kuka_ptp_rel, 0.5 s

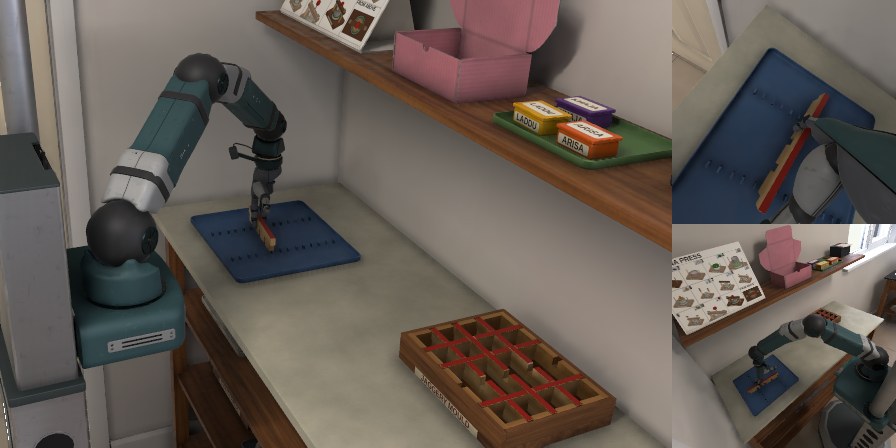R joints -43 48 77 54 -33, 468 371 66, -15 -58 -80, 20 77 -60, 96, tips 15 -36 107, 24 130 106, 1 131 105. Torso joints 616. Base. Camera -215 -1279 908, 42 80 -42, 89 -45 5

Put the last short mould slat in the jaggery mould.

PTP_REL {A1 0.11, A2 -1.01, A3 -1.07, A4 2.22, A5 -4.38}
SET_index({index_x -3.9, index_y 0.1, index_z 0.7})
SET_middle({middle_x 2.1, middle_y -0.2, middle_z 1.9})
